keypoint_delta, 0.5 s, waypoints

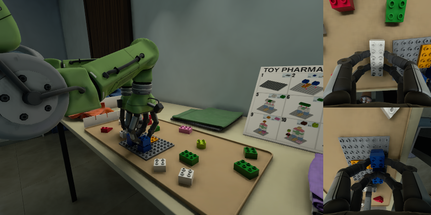R -76 215 486, -10 99 10, -71 0 -70, 24, tips 18 -19 145, 18 21 145, -18 4 145, -18 -5 145. L -133 245 619, 0 100 0, 60 1 -80, 25, tips 18 20 146, 18 -21 146, -18 -20 146, -18 21 146. Base. Camera 1031, -1 24 97, 100 3 0

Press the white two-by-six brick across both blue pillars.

R500510499489501490511501511t501532483i497454470m500459466r500541466 L499500500492499512510500488t500467482i500546471m500546471r500455472 B500500500
